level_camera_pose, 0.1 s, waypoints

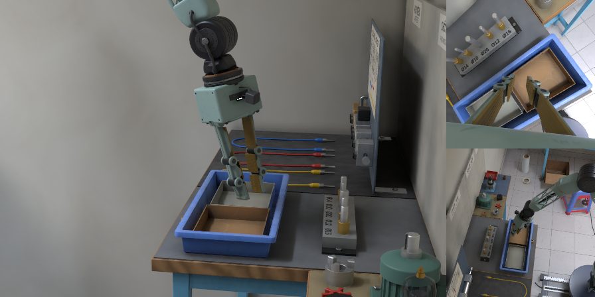R 64 498 1591, 24 97 -3, -77 17 -62, 35. Camera 609, 0 25 97, 100 -1 0
R516625648524597497423517438035

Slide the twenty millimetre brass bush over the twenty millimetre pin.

R509625650526596494433514427038
